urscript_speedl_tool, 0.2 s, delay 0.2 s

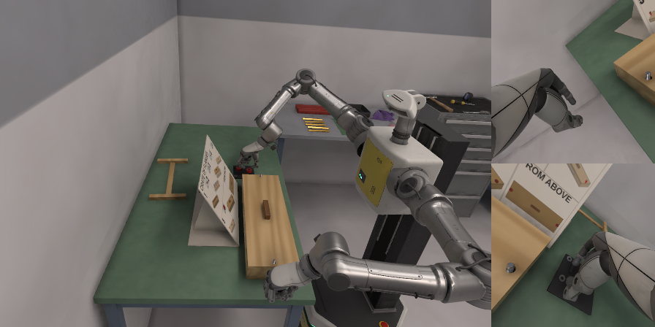R 69 813 1331, 0 100 0, -100 0 -7, 14, tips 16 30 122, 18 73 124, 7 47 80, -11 43 72. L 146 763 561, 0 100 0, 100 0 1, 14, tips 15 -29 134, 16 -72 135, 7 -47 80, -11 -43 71. Base. Camera 866, 4 51 86, 100 -7 0

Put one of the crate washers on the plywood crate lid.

speedl(in_tool([-0.001, 0.000, 0.024, 0.01, 0.00, -0.07]), a=5) # right
rq_move(221) # right
set_thumb([0.000, 0.000, 0.000]) # right
set_index([0.000, 0.000, 0.000]) # right
set_middle([0.000, 0.000, 0.000]) # right
set_ring([0.000, 0.000, 0.000]) # right
speedl(in_tool([0.000, 0.000, 0.000, 0.00, 0.00, 0.00]), a=5) # left
rq_move(221) # left
set_thumb([0.000, 0.000, 0.000]) # left
set_index([0.000, 0.000, 0.000]) # left
set_middle([0.000, 0.000, 0.000]) # left
set_ring([0.000, 0.000, 0.000]) # left
set_base([0.000, 0.000, 0.00])
